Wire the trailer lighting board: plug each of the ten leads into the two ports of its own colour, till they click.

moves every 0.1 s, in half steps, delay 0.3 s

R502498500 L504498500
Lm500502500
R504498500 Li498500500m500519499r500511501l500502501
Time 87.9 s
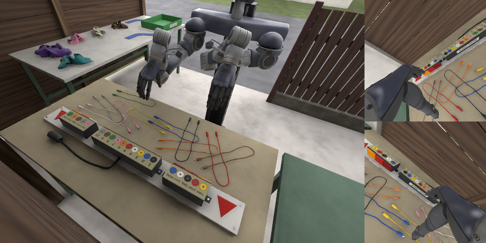C544 R473619419500600500455500411096t515488623i521606624m504606625r487607622l472604602e474633482 L541605392500600500545500589096t515512623i521394624m504394625r487393622l472396602e543601472

L502500502i496500500m500544485r500542494l502524507
Li495500500m501554462r502563467l506554496
Lm502539457r503549448l507560468
Li498500500m502516471r502521458l504536455
Ll501510466
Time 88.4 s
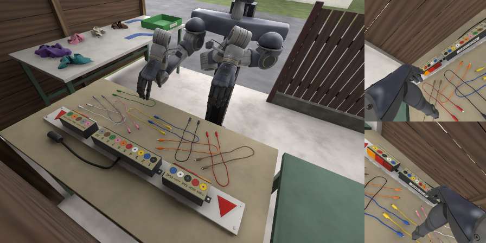C544 R473619419500600500455500411096t515488623i521606624m504606625r487607622l472604602e474632482 L541605392500600500545500589085t515512623i518395624m504430616r487425619l473413608e543601472

Lm500501494l500499487
Lm500500495r500500498l501500497
Rm500498500 Lr500500498l501500498
Ri498500500m500481499r500489501l500498501 Lr500500498
Ri496500500m500456485r500458494l502476507 Lr500500498
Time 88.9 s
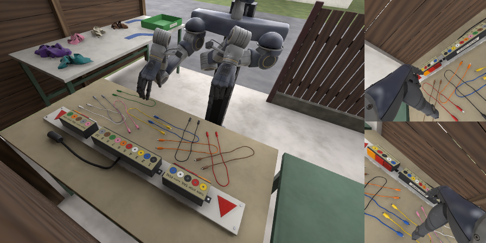C544 R473619419500600500455500411096t515488623i521606624m504606625r487607622l472604602e474632482 L541605392500600500545500589072t515512623i515394624m506457577r490461570l478462563e543601472

Ri495500500m502446462r502437467l506446496 Ll500500499
Rm502461457r503451448l507440468 Lr500499499
Ri498500500m502484471l505464455 Lr500499499l500499499
Rl501490466
Rm500499494l500501485
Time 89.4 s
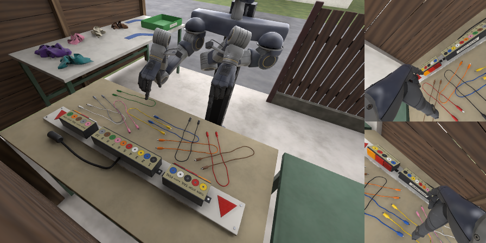C544 R473619419500600500455500411076t515488623i517605624m505552598r489548601l476560605e474632482 L541605392500600500545500589072t515512623i515394624m506456574r490461567l479462561e543601472

Rt500501500i500499500m500500495r500501495 Lt500499500i500501500
R490510499498502498500t500509501i500491501l500501497 L518504498502500502500t500491502i500509502
R472530495497502494500t500514501i500488501 L541514494503500506500t500487501i500512501
R453552489493506487500t500514499i500485495 L566526489505498513500t500486499i500515496
R435568485490510483500t500512493i500486489 L588534485508498519500t500489494i500512491e500486464
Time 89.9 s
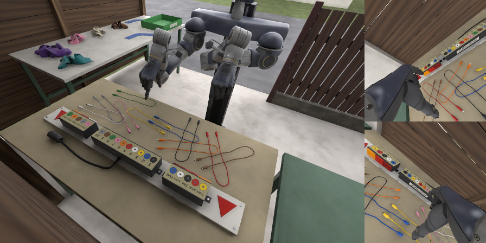C544 R473619419500600500455500411070t515489623i515604624m506543575r490540568l479539561e474632482 L541605392500600500545500589070t515511623i515396624m506456574r490460566l479461560e543601472

R424580482484512476500t500513485i500487484 L604540483512498523500t500489488i501513483e499450456
R418586481481514472500t501510485i501490488 L611544482515498528500t501489484i501511487e505414436
R417592483481514472500t501511489i501490494 L613546480515496532500t501489488i501510493e520396412
R423596484481514474500t501511496i501490499 L615546480516496534500t501488494i501510499e543388384
R437598485482512478500t501510499i501495500 L615546482516496534500t500490498i500505500e571406361
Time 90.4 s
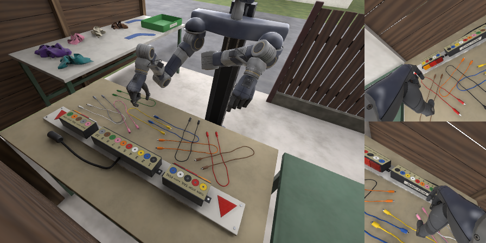C544 R457636414517598490448500414033t516513613i516579611m506544574r490540566l478539559e477642490 L561613388484598508544500590036t516489616i516421611m506456574r490460566l479461560e543597464

R455598489486510484500t501508500i501495500 L613546482516498536500t501491500i501505500e595436351
R474588495491506491500t500499499i501496498 L613548482516498536500t500501499i501504498r500500499e623458352
R490568499t500507496i502487494m500500497r500500498l501500498 L615548482516496536500t500493496i502513494m500500497r500500497l500500498e643470367
R498540500498502500500t500500499i500499501m501500500r499500500l501500500 L617548482514496534500t500500499i500502500m499500500r500499500l501500500e663478387
R502516500t500501501i499503502m500500501r500500501 L615548482513496532500t500499501m500500501r500500501l500500501e671492412
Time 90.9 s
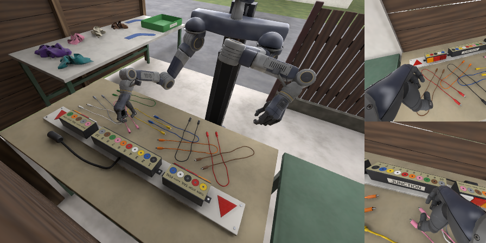C544 R440662410535590474439501420014t517527607i517567608m506544574r490540566l478539559e483650497 L590626384452585522541500591014t517473607i517432608m506456574r490460566l479461560e559572431

Rt501505499i501497499m500500501r500500499l500501500 L608546484511496527500t500497500i500502501m500500501r500500501l501500500e660520435
Rt500500501i499502501m500500501r500501500l500500501 L602542485510496523500t500499501i499498501m500500501l500501500e643532457
Ri499502501 L584536489508496517500l500501500e615530476
Rr500500501 L563526493505498511500l500500501e580528489
L537514496i500499500l500499500
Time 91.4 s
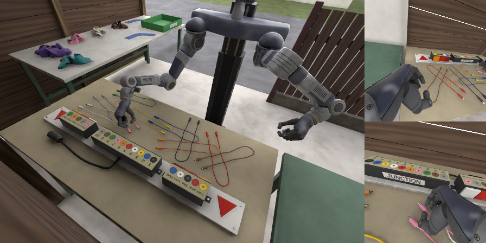C544 R439670409536589472439500421006t518531605i519561606m506543574r490540565l479540559e485652499 L619638379429564529539501592008t517470605i518438607m506457574r490460566l479461559e602569403

L514506502
L502500502500498500500
hold
L500498502500500500500
hold
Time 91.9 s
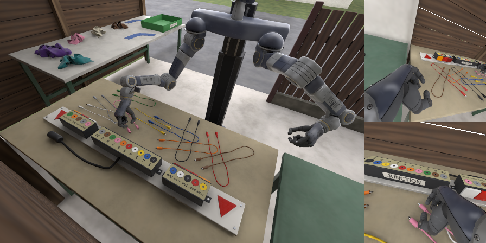C544 R440670409536589472439500421011t517528607i517565608m507543575r490540566l479539560e485652499 L630643377424557531538500593010t517471606i518435608m506457575r490460566l479461560e621575400

hold
R500496504
hold
L502498504
hold
L500498502
R500500500500502500500
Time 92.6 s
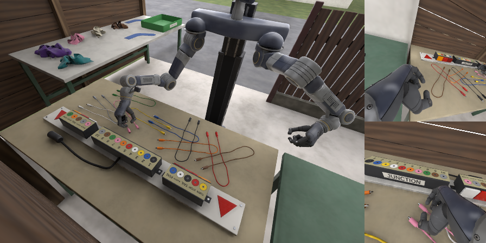C544 R439670410536589472439500421011t517528607i517565608m507543575r490540566l479539560e485652499 L630643377424557531537500593010t517471606i518435608m506457575r490460566l479461560e621575400

R500504498500514500500
R500510498500530500500
R498512496500542500500
R498510496500550500500
R499510494500554500500
R499512494500554502500
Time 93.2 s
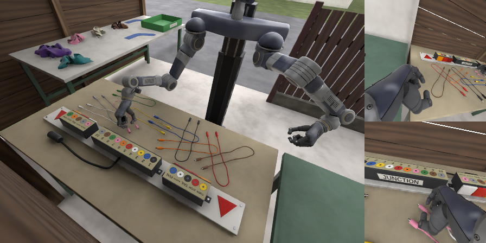C544 R439671409533589469430500428011t517528607i517565608m507543575r490540566l479539560e488654499 L630643377424557530537500593010t517471606i518435608m506457575r490460566l479461560e621575400

R498512496498550502500
R500512498498544500500
R498516498500530500500
R498520498500518500500
R500520500
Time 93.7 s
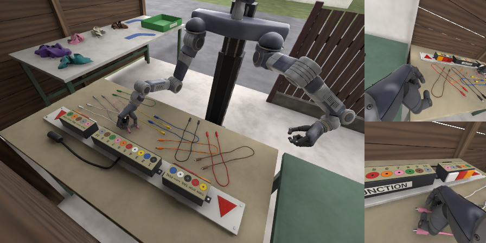C544 R438674407514589457405500469011t517528607i517565608m507543575r490540566l479539560e497658499 L630643377424557530537500593010t517471606i518435608m506457575r490460566l479461560e621575400

R500516502
R500510502
hold
hold
hold
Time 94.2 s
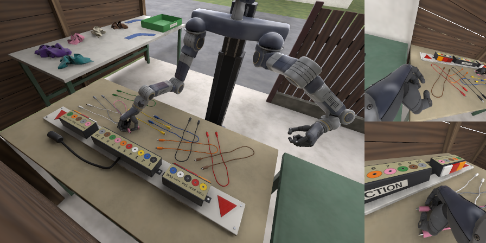C544 R438679406507589455401499484011t517528606i517565608m507543575r490540566l479539560e499659498 L630643377424557530537500593010t517471606i518435608m506457575r490460566l479461560e621575400

hold
Rt500500501 L500498502
Rt500505500i501495500
hold
Ri501495500
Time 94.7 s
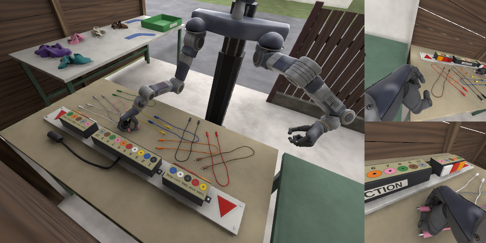C544 R438679406507589455401499484011t518529606i517565608m507543575r490540566l479539560e499659498 L630643377424557530537500593010t517471606i518435608m506457575r490460566l479461560e621575400

Ri500495500
Ri500498500
Rt500502499i501496498m500500499r500500499l500500499
Rt500508496i501491495m500500497r500500497l500500497
Rt501511495i502488494l501500497
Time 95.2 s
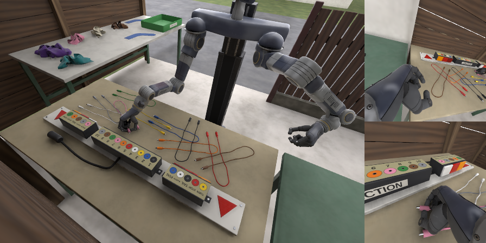C544 R438679406507589455401499484004t518533606i518559608m507543575r490540566l479539560e499659498 L630643377424557530537500593010t517471606i518435608m506457575r490460566l479461560e621575400

Rm500500497r500500497l501501497
Rt501511495m500500497r500500497l501501497
Rm500500497r500500497
Rt500512494m500500497r500500497l500500498
Ri502490495m500500497r500501497l500500498
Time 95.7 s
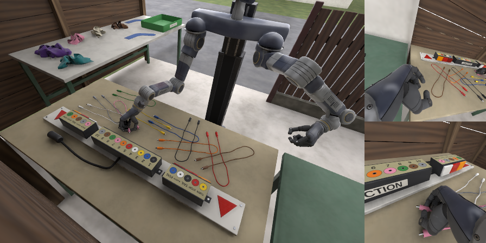C544 R438679406507589455401499484001t519534606i519556606m507543571r490540562l479540556e499659498 L630643377424557530537500593010t517471606i518435608m506457575r490460566l479461560e621575400

R498486502
R498460504m500500497r500501498l500501498
R500442502504494500500t500510495i501491496m500500497r500501498
R500444500512484501500t500506497i501494498l500501498
R500450498520474504500t500505498i501495499m500501498r499501499
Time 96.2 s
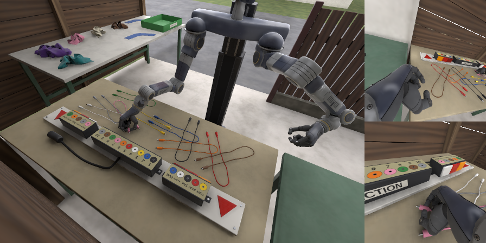C544 R437677406507589455401500484001t518534606i519556607m507544566r490541558l479540553e499659497 L630643377424557530537500593010t517471606i518435608m506457575r490460566l479461560e621575400

R498456498525464509500i501495498r499501499l500501499e452466477
R498458496529456511500m500501499
R500460498531454513500r500501499
R502462496530454517500
R502466496528454521500
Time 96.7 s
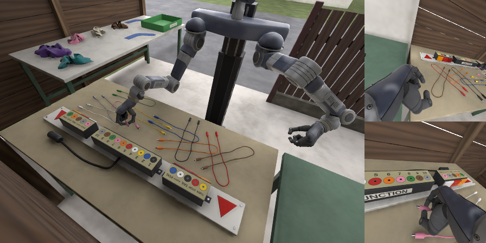C544 R437664406511595472407499462002t518534607i519557608m507544563r490542556l478542551e491653492 L630643377424557530537500593010t517471606i518435608m506457575r490460566l479461560e621575400

R502468496526454523500
R504470496524456523500
R505470494521456524500
R505472494519454528500
R505472494515454530500
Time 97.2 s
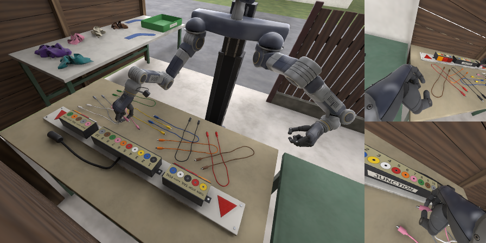C544 R438655405498600502432500426002t518534607i519557608m507545562r490543556l478542551e481644487 L630643377424557530537500593010t517471606i518435608m506457575r490460566l479461560e621575400

R505474494513454530500
R505476492511454531500
R503476490508454533500
R503480488505454533500
R502482486503454532500e488502521
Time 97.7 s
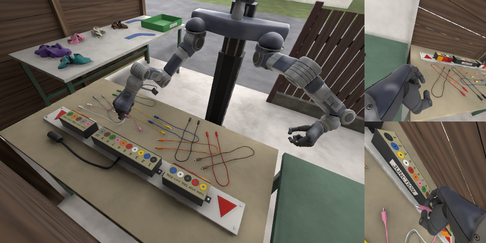C544 R438647403468594510469500405002t518534607i519557608m507545562r490543556l478542551e477640486 L630643377424557530537500593010t517471606i518435608m506457575r490460566l479461560e621575400

R502486484500454534500t500506497i501494497e489504525
R500486482496456534500
R500492480492454533500t500507497i501493496
R498496478490454533500t501508496i502492495
R497500475489454531500t501510495i502491495
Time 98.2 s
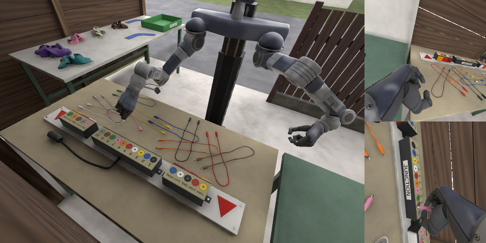C544 R437642398439579492513500401002t518534607i519557608m507545562r490543556l478542551e474640491 L630643377424557531537500593010t517471606i518435608m506457575r490460566l479461560e621575400

R495502473485454531500t501511494i502490494
R495506471485458527500t501512494i502489494
R495508471485464523500
R490514461488474515500t501510495i500491495
R486522444493486507500t501507497i496495497
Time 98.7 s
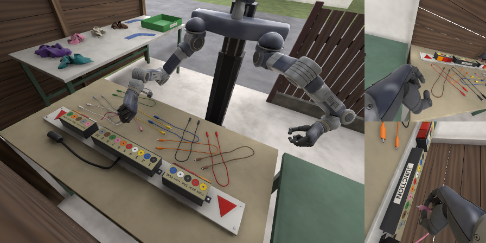C544 R436641389429556456553500415002t518534606i519556607m507545562r490543556l478542551e474644499 L630643377424557530537500593010t517471606i518435608m506457575r490460566l479461560e621575400

R488530444498494504500t501505497i496496497
R492538463t501507497i499494497
R494528481t501508496
R498510496t501507496i501494497
Rt500505497i500495498
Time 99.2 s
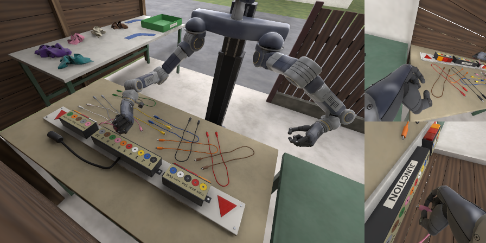C544 R433647376433546442566500425002t518534607i519556607m507545562r490543556l478542551e472641496 L630643377424557530537500593010t517471606i518435608m506457575r490460566l479461560e621575400

hold
R500500502
Ri501495497
hold
hold
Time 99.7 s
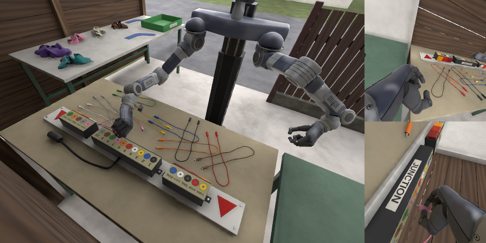C544 R433649374433545441566500425002t519534607i519556608m507545562r490543556l478542551e473640494 L630643377424557530537500593010t517471606i518435608m506457575r490460566l479461560e621575400

R502502502494500501500
R504508500487500505500
R504512500483500506500
R502512500481500506500
R502512502487500505500
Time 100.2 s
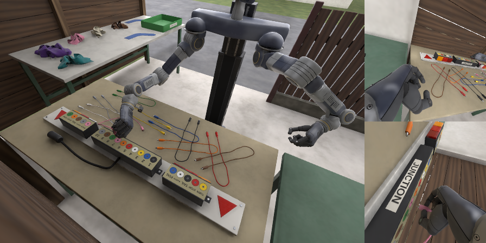C544 R433650374433543440566499425002t519534606i519556607m507545562r490543556l478542551e473641494 L630643377424557530537500593010t517471606i518435608m506457575r490460566l479461560e621575400

R500510502
R500506502
R502506502
R502506502
R500508502
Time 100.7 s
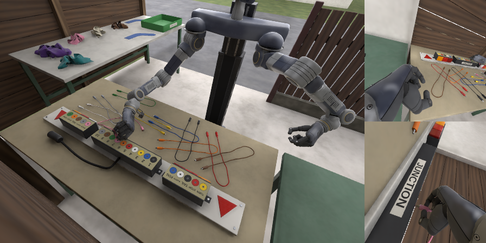C544 R433653374431534436566493425002t519534606i519556607m507545562r490543556l478542551e477645497 L630643377424557530537500593010t517471606i518435608m506457575r490460566l479461560e621575400

R500508502505500494500
R502508502512500485500i501494497
R502508502516498480500t500507497i501493496
R500506504518498478500t501508497i502492496
R500506504520498478500t502509496i502491495
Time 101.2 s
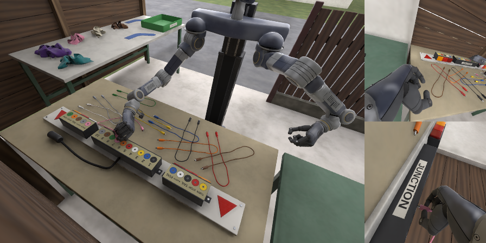C544 R433654374432537437566493425002t518534606i519557607m507545562r490543556l478542551e477645496 L630643377424557530537500593010t517471606i518435608m506457575r490460566l479461560e621575400

R502504502520498478500t502510495i502490494e478464482
R502504504514498483500t503511495i502489494
Rt502512494
R502504504502500498500
hold
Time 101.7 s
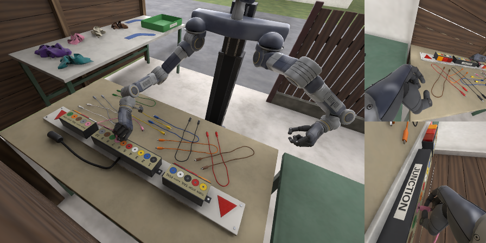C544 R434656374442559444566493425002t517534606i519557607m507545562r490543556l478542551e472638492 L630643377424557531537500593010t517471606i518435608m506457575r490460566l479461560e621575400

Ri493491495
hold
R498502504494500495500t505519488i499483488m500500501r500500501l501499501
R493502505485500486500t504518489i504482488
R493506505483500486500t504516491i504484490m500501500r500501500
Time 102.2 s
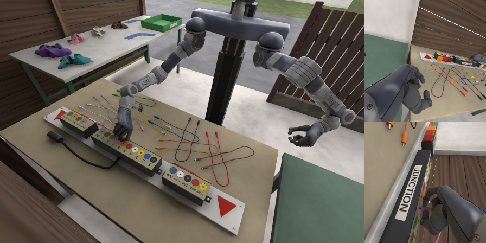C544 R434656374443561445566493425001t515535606i520557609m507545562r490543556l478542551e471637491 L630643377424557530537500593010t517471606i518435608m506457575r490460566l479461560e621575400

R493510505t504519488i504482487m500500499
R496514504498500498500t505521486i505479485r500500499l500501499
R496518504t505524484i505477482
R496522504t506526482i506475480
R496526504t506528479i507473477
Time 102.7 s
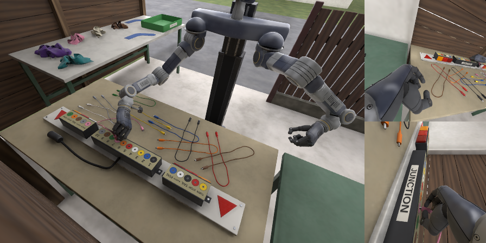C544 R433656374448560439565481426002t516534607i518557609m507545562r490544556l479541551e473640493 L631643377424557530537500593010t517471606i518435608m506457575r490460566l479461560e621575400

R498524504t507527481
hold
hold
R502510502
R502502502
